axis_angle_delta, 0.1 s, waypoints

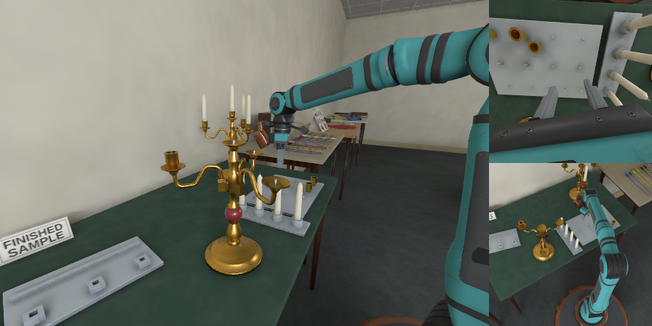R 657 -14 170, 0 0 -100, -64 77 0, 50. Base. Camera 67 605 411, 77 -58 -28, -60 -80 1

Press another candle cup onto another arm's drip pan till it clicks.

position: -0.7 -6.0 -3.8; rotation: 0.00 0.01 1.00 5.0
base: 0.0 0.0 0.0
